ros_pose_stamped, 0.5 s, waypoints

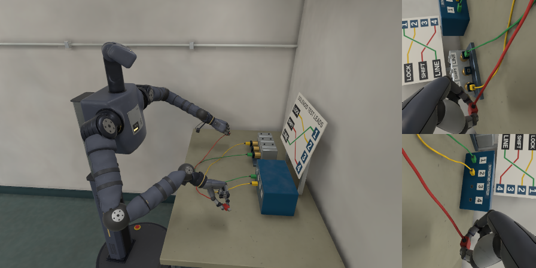R 569 -205 109, 53 -50 -69, 68 73 0, 7, tips 15 31 124, 16 61 125, 7 45 63, -10 43 56, -22 42 51. L 536 471 107, 51 56 -66, -74 68 1, 7, tips 16 -31 124, 16 -60 126, 7 -45 62, -10 -43 55, -22 -42 51. Base. Camera 593 -986 856, -14 88 -46, 99 16 0
right_pose: {position: {x: 0.5689, y: -0.2053, z: 0.1090}, orientation: {x: 0.337, y: 0.854, z: -0.147, w: 0.368}}
right_gripper: {position: 0.0067}
right_thumb: {thumb_x: 0.0152, thumb_y: 0.0313, thumb_z: 0.1237}
right_index: {index_x: 0.0164, index_y: 0.0608, index_z: 0.1249}
right_middle: {middle_x: 0.0066, middle_y: 0.0453, middle_z: 0.0625}
right_ring: {ring_x: -0.0100, ring_y: 0.0428, ring_z: 0.0560}
right_little: {little_x: -0.0218, little_y: 0.0418, little_z: 0.0506}
left_pose: {position: {x: 0.5363, y: 0.4711, z: 0.1073}, orientation: {x: -0.364, y: 0.834, z: 0.170, w: 0.378}}
left_gripper: {position: 0.0067}
left_thumb: {thumb_x: 0.0155, thumb_y: -0.0308, thumb_z: 0.1239}
left_index: {index_x: 0.0161, index_y: -0.0601, index_z: 0.1257}
left_middle: {middle_x: 0.0065, middle_y: -0.0451, middle_z: 0.0624}
left_ring: {ring_x: -0.0100, ring_y: -0.0432, ring_z: 0.0555}
left_little: {little_x: -0.0220, little_y: -0.0416, little_z: 0.0505}
base: {forward: 0.0000, left: 0.0000, turn_left: 0.000}

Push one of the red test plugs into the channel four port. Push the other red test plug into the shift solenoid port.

right_pose: {position: {x: 0.6309, y: -0.1453, z: 0.1092}, orientation: {x: 0.132, y: 0.909, z: -0.055, w: 0.392}}
right_gripper: {position: 0.0000}
right_thumb: {thumb_x: 0.0170, thumb_y: 0.0471, thumb_z: 0.1180}
right_index: {index_x: 0.0185, index_y: 0.0451, index_z: 0.1191}
right_middle: {middle_x: 0.0066, middle_y: 0.0450, middle_z: 0.0631}
right_ring: {ring_x: -0.0102, ring_y: 0.0433, ring_z: 0.0558}
right_little: {little_x: -0.0214, little_y: 0.0418, little_z: 0.0505}
left_pose: {position: {x: 0.5952, y: 0.4263, z: 0.1087}, orientation: {x: -0.179, y: 0.894, z: 0.085, w: 0.403}}
left_gripper: {position: 0.0000}
left_thumb: {thumb_x: 0.0171, thumb_y: -0.0487, thumb_z: 0.1182}
left_index: {index_x: 0.0187, index_y: -0.0430, index_z: 0.1187}
left_middle: {middle_x: 0.0065, middle_y: -0.0451, middle_z: 0.0623}
left_ring: {ring_x: -0.0102, ring_y: -0.0435, ring_z: 0.0553}
left_little: {little_x: -0.0216, little_y: -0.0416, little_z: 0.0504}
base: {forward: 0.0001, left: 0.0000, turn_left: 0.000}
